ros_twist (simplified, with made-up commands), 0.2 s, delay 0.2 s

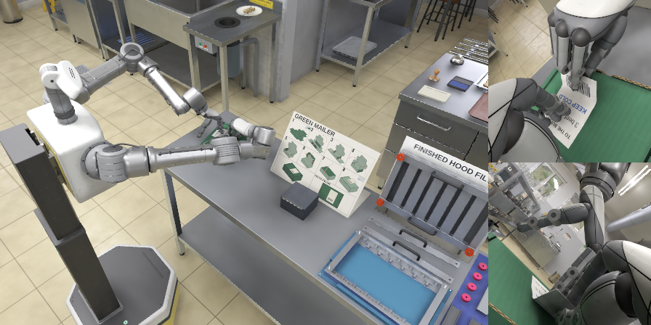R 718 -76 95, 6 65 -76, -28 74 61, 0, tips 17 43 134, 18 55 135, 7 49 68, -11 46 60. L 640 -21 101, -21 2 -98, -98 7 21, 104, tips 9 10 133, 24 -112 135, 6 -112 135, -11 -113 131. Base. Camera -183 -1211 1245, 48 55 -68, 75 -66 -1

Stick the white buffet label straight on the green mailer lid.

right_twist: {linear: {x: -0.002, y: 0.001, z: 0.001}, angular: {x: 0.00, y: 0.00, z: 0.00}}
right_gripper: {position: 0.000}
right_thumb: {thumb_x: 0.000, thumb_y: 0.000, thumb_z: 0.000}
right_index: {index_x: 0.000, index_y: 0.000, index_z: 0.000}
right_middle: {middle_x: 0.000, middle_y: 0.000, middle_z: 0.000}
right_ring: {ring_x: 0.000, ring_y: 0.000, ring_z: 0.000}
left_twist: {linear: {x: -0.002, y: -0.006, z: -0.020}, angular: {x: 0.00, y: 0.00, z: 0.00}}
left_gripper: {position: 0.104}
left_thumb: {thumb_x: 0.000, thumb_y: 0.000, thumb_z: 0.000}
left_index: {index_x: 0.000, index_y: 0.000, index_z: 0.000}
left_middle: {middle_x: 0.000, middle_y: 0.000, middle_z: 0.000}
left_ring: {ring_x: 0.000, ring_y: 0.000, ring_z: 0.000}
cmd_vel: {linear: {x: 0.000, y: 0.000}, angular: {z: 0.00}}
